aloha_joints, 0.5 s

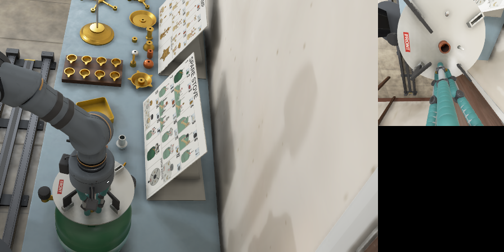R joints 45 -42 21 111 -14 55 -155, 506 -122 275, 0 1 -100, 67 74 1, 16. Torso joints 830. Camera 568 -783 1391, 13 64 -76, 99 -3 15
[0.780, -0.739, 0.374, 1.935, -0.248, 0.967, -2.712, 0.12, 0.830]

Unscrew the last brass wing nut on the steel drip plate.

[0.781, -0.742, 0.366, 1.940, -0.249, 0.961, -2.706, 0.21, 0.830]
